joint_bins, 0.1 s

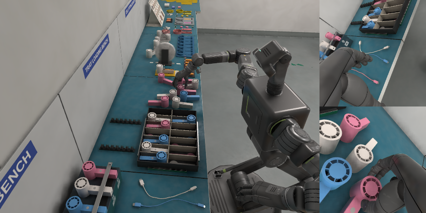R joints 108 111 -102 115 85 -52 2, 357 -514 841, 0 0 -100, 100 5 0, 43, tips 15 17 124, 24 75 126, 6 76 125, -10 40 63, -22 39 57. L joints 114 107 -70 112 125 -95 -36, 275 439 1031, 0 0 -100, -62 78 0, 96, tips 15 12 123, 21 -106 124, 4 -106 125, -13 -107 122, -28 -104 102. Torso joints 195. Base. Camera 633 759 1736, -8 -77 -64, -100 10 0

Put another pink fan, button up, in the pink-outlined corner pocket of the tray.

131 128 136 129 132 118 128 75 128 129 128 128 127 128 128 127 128 128 128 127 128 128 128 128 128 128 128 128 128 128 255 128 128 128 128 128 128 128 128 128 128 128 128 128 128 128 128 128 128 128
